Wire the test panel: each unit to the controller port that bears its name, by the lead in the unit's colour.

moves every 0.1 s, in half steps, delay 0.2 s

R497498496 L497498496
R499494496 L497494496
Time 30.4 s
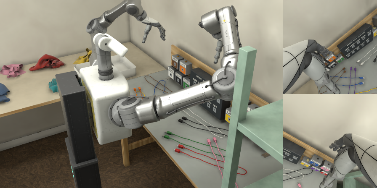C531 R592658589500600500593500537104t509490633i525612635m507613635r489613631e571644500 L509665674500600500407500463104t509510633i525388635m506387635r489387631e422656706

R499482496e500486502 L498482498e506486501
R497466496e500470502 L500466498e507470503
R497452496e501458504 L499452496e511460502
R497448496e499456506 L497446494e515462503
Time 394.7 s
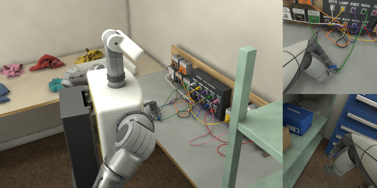C531 R541788407524596511542500409013t515530634i516571635m507547580r489543571e435728399 L511775635549577459436500423000t517461632i517438634m507453574r489456565e396696618

Lt504466484i506532483m500500497r500499497
Lt504466484i506533483m500500497
Lt504466484m500499497r500499498
L504496499t504466483r500499499
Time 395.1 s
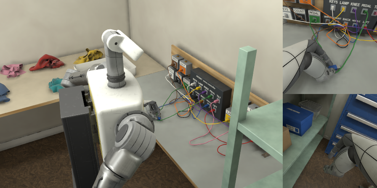C531 R541788407524596511542500409013t515530634i516571635m507547580r489543571e435728399 L511775635550577459437500423000t517461633i518437634m507453570r489455562e396696618

L509482506t504465483i506534482r500499499
L519464513t504465483
L531446513500494500500t504465483
L541432505500486500500t504466483
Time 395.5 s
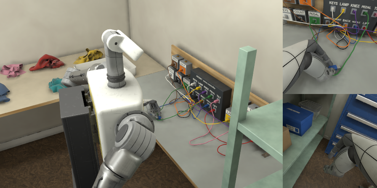C531 R541788407524596511542500409013t515530634i516571635m507547580r489543571e435728399 L513771636550577459437500423000t517460633i518437635m507452568r489454560e398693621

L551428491500480500500t504466483e537438550
L557432476500476500500t504466483e540456542
L561436465500474500500t504466483e551476538
L563442456500476500500t504466483
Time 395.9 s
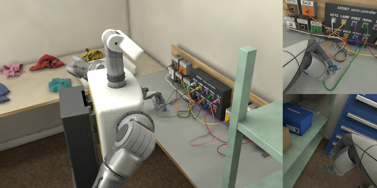C531 R541788407524596511542500409013t515530634i516571635m507547580r489543571e435728399 L524756636555577466448500415000t517460633i518437635m507452568r489454560e405680632

L565448452502476500500t504466483
L564452450502474500500t504466483
L564456446500474502500t504466483e578558519
L565460444500474502500t504466483e591580510
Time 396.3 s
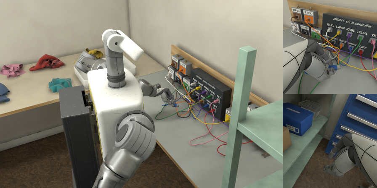C531 R541788407524596511542500409013t515530634i516571635m507547580r489543571e435728399 L538745627560576477465500406000t517460633i518437635m507452568r489454560e418683638

L567464441500474500500t504466483e603602496
L565468442500476500500t504466483e613608482
L552474452502480500500t504466483e600586478
L537484467500486500500t504466483
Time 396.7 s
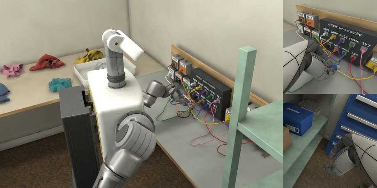C531 R541788407524596511542500409013t515530634i516571635m507547580r489543571e435728399 L552738615563576489483500401000t517460633i518437635m507452568r489454560e439703638

L517492483500492500500t504466483
L503496493t504466483
Lt504466483
Lt504466483
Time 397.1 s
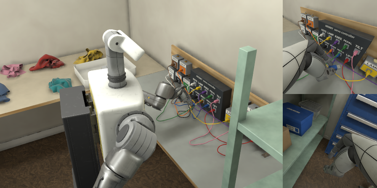C531 R541788407524596511542500409013t515530634i516571635m507547580r489543571e435728399 L557736611564577494490500401000t517460633i518437635m507452568r489454560e449711635

Lt504466483
Lt504466483
Lt504466483
L498500498t504466483
Lt504466483
Lt504466483
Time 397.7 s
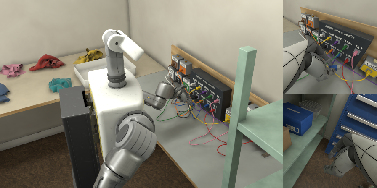C531 R541788407524596511542500409013t515530634i516571635m507547580r489543571e435728399 L557736611564577493490500401000t517460633i518437635m507452568r489454560e449711635

Lt504466483
Lt504466483
L505496493500498500500t504466483
L517492483500496500500t504466483
L532490472500492500500t504466483
L540488464500488500500t504466483e581540474
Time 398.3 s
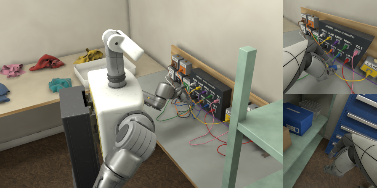C531 R541788407524596511542500409013t515530634i516571635m507547580r489543571e435728399 L557735610564577494491500400000t517460633i518437635m507452568r489454560e452713634

L544488462500486500500t504466483
L546490459500484500500t504466483
L546490461500482500500t504466483
L546488461502480500500t504466483e589548431
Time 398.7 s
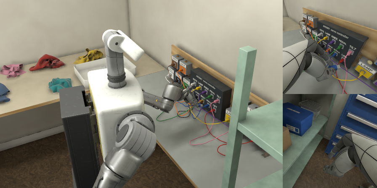C531 R541788407524596511542500409013t515530634i516571635m507547580r489543571e435728399 L566733603564576500500500400000t517460633i518437635m507452568r489454560e470722626

L548490461502480500500t504466483e570592368
L544494464500480500500t504466483e556608324
L541498466500478500500t504466483i506535481e553582330
L545498468502476500500t504466483e560542359
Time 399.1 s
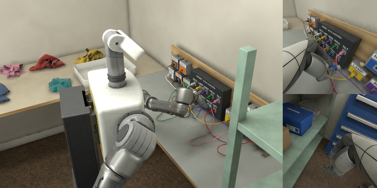C531 R541788407524596511542500409013t515530634i516571635m507547580r489543571e435728399 L577732596564577509514500401000t517460633i518437635m507452568r489454560e486739601

L550498471502474500500t504466483e564518381
L552500473502474498500t504466483e562502402
L553500476502476498500t504466483e561490420
L554500482502478498500t504466483e560482437
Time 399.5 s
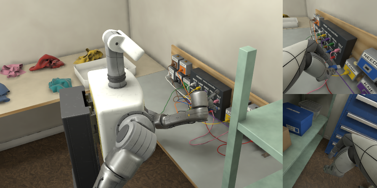C531 R541788406524596511542500409013t515530634i516571635m507547580r489543571e435728399 L587731589560577520531500405000t517460633i518437635m507452568r489454560e500744575

L555502488500480498500t504466483e556476451
L552504497500484500500t504466483e552474471
L547506502500488500500t504466483e542476484
L536504508t504466483
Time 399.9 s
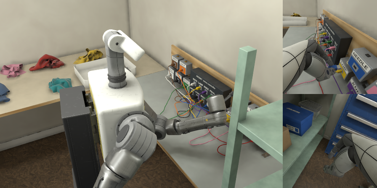C531 R541788406524596511542500409013t515530634i516571635m507547580r489543571e435728399 L599732586557577529546500411000t517460633i518437635m507452568r489454560e512739564

L522502508t504466483
L507500507t504466483
Lt504466483
Lt504466483
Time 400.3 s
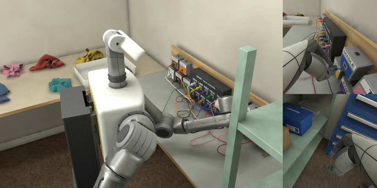C531 R541788406524596511542500409013t515530634i516571635m507547580r489543571e435728399 L606733587556577532549500413000t517460633i518437635m507452568r489454560e517737563

L498498500t504466483
Lt504466483
Lt504466483
Lt504466483
Lt504466483
Lt504466483
Lt504466483
Lt504466483
Lt504466483
Lt504466483
Lt504466483
L498498502t504466483
Lt504466483
Lt504466483
L496498501t504466483
Lt504466483
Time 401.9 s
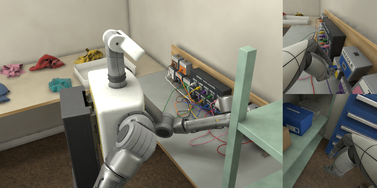C531 R541788406524596511542500409013t515530634i516571635m507547580r489543572e435728399 L606733588556577531549500413000t517460633i518437635m507452568r489454560e517737564

L505498505502498498500t504466483
L516496509506494497500t504466483
L518496509t504466483
L511498504t504466483
L503500504t504466483
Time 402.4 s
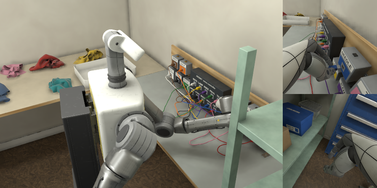C531 R541788406524596511542500409013t515530634i516571635m507547580r489543571e435728399 L609733589556575535551502414000t517460633i518437635m507452568r489454560e519735564

L499500504t504466483
L503500504t504466483
L505498503t504466483
L505498503t504466483
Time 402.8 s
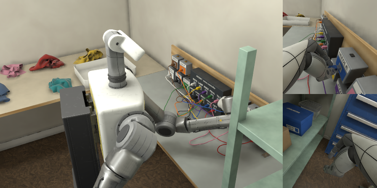C531 R541788406524596511542500409013t515530634i516571635m507547580r489543571e435728399 L610733590556575535551502414000t517460633i518437635m507452568r489454560e519735564

Lt504466483
Lt504466483
Lt504466483
Lt505465483
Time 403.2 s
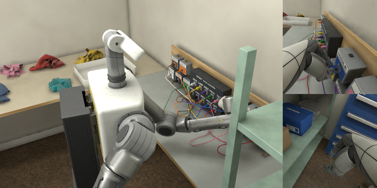C531 R541788406524596511542500409013t515530634i516571635m507547580r489543571e435728399 L611733590556575535551502414000t517460633i518437635m507452568r489454560e520734564

L505500503t505465482i507536480
L511502506t505465482
L511502506t504465482
L507502507t504465482
L509504505t504465482
L511504504t504465482
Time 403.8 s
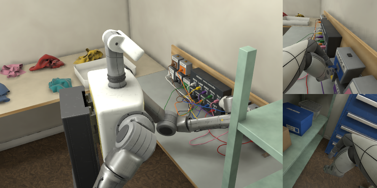C531 R541788406524596511542500409013t515530634i516571635m507547580r489543572e435728399 L612733590556575535551502414000t517460633i517437635m507452568r489454560e520734564

L513502506t504465482
L514500508t504465483
L514502508t504465483
L511504506t504465483
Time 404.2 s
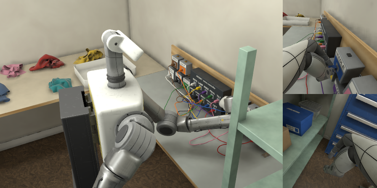C531 R541788406524596511542500409013t515530634i516571635m507547580r489543572e435728399 L612733590556575535551502414000t517460633i517437635m507452568r489454560e521733564

L503502504t504465483
L494498501t504465483
L494498501t504465482
Lt504465482
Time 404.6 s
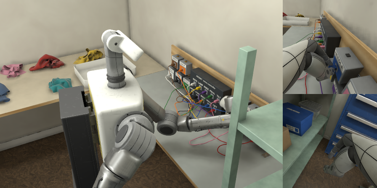C531 R541788406524596511542500409013t515530634i516571635m507547580r489543571e435728399 L613733590556575535551502414000t517460633i517437635m507452568r489454560e521733564

Lt504465482
Lt504465482
L496498499t504465482
Lt504465482
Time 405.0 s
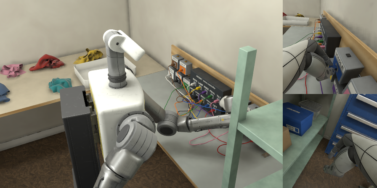C531 R542788406524596511542500409013t515530634i516571635m507547580r489543571e435728399 L612733590556575535551502414000t517460633i517437635m507452568r489454560e521734564

L496498501t502478491i504523490
Lt500496499i500504499
L498498500t500501500i499500500
L500498502t500501500i497500500
L500498502i499500499
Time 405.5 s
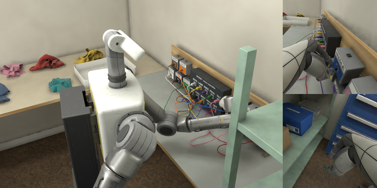C531 R541788406524596511542500409013t515530634i516571635m507547580r489543571e435728399 L612733590556575535551502414002t517462633i518435636m507452568r489454560e521734564

L498498500t500501500i499500499
L493492497500502500500t500504499i499497499
L483476493500506500500t499508500i499495500m500500502r500502504
L472464491500514500500t499506501i499494500m500501508r500503507e483510519
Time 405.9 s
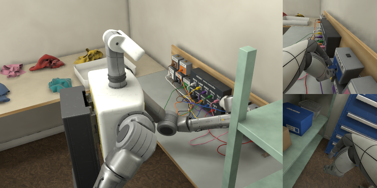C531 R541788406524596511542500409013t515530634i516571635m507547580r489543572e435728399 L612733590556575534551502414005t516463633i517433635m507452568r489454560e520734564

L466468492502526498500i499497500m500501506r500503507
L464480492502536498500i500500501m500502505r500501506
L462488492500540498500i500502500m499501504r500500504
L462494492499540496500i500502500
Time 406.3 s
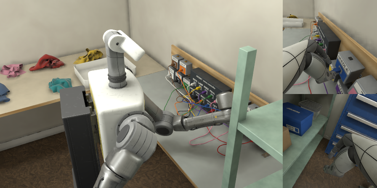C531 R541788406524596511542500409013t515530634i516571635m507547580r489543572e435728399 L606727588562575524534502406013t515470634i516428635m507453574r489457568e514738569

L462500492499538496500r500500502e436526540
L458504493500538498500m500499502
L454508494500540498500
L452514494499540496500m500499502
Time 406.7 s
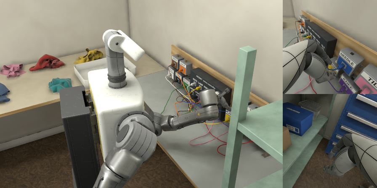C531 R541788406524596511542500409013t515530634i516571635m507547580r489543571e435728399 L598726585568573505506502400012t515469634i516429635m507454578r489457571e500744576

L448520493497538496500m500499502
L442528492498538498500e399512546
L433536489498540498500e383506551
L423546489498538498500e366500548
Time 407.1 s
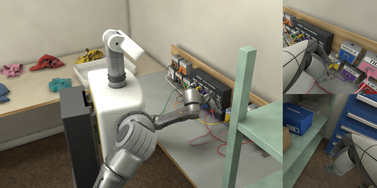C531 R541788406524596511542500409013t515530634i516571635m507547580r489543571e435728399 L588731582568572485477501403012t515469634i516429635m507453580r489457572e480748585

L417558490497534496500e354494538
L417562490498528498500e360486525
L429556490498518498500e386486508
L450540493500508500500e422490497
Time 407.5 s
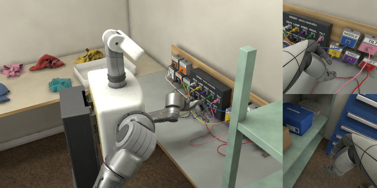C531 R541788407524596511542500409013t515530634i516571635m507547580r489543571e435728399 L571742579563571467454500411012t515469634i516429635m507453580r489457572e451747593

L475522496500502500500e463494496
hold
hold
hold
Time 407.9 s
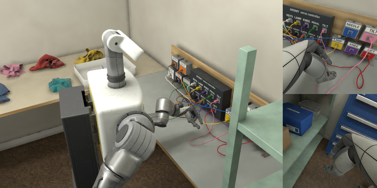C531 R541788406524596511542500409013t515530634i516571635m507547580r489543572e435728399 L564748578562571465450500413012t515469634i516429635m507453580r489457572e440745592

hold
hold
hold
hold
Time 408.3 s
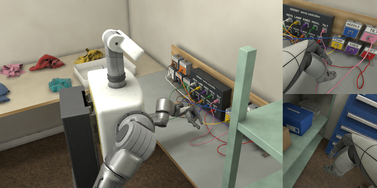C531 R541788406524596511542500409013t515530634i516571635m507547580r489543571e435728399 L564748578562571465450500413012t515469634i516429635m507453580r489457572e440745593

hold
hold
hold
hold
